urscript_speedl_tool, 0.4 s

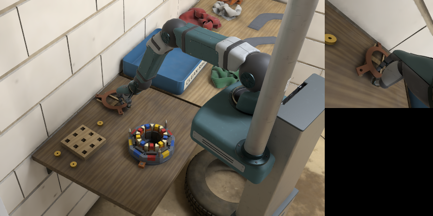R -120 1191 1282, 3 100 3, -72 0 70, 14, tips 15 26 124, 15 68 125, 7 43 74. Base. Camera 1214, 3 68 73, 100 -5 0

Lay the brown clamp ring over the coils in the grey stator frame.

speedl(in_tool([0.000, 0.000, 0.000, 0.00, 0.00, 0.00]), a=5)
rq_move(240)
set_thumb([0.000, 0.005, 0.000])
set_index([0.003, -0.012, 0.000])
set_middle([0.000, 0.000, 0.000])
set_base([0.000, 0.000, 0.000])
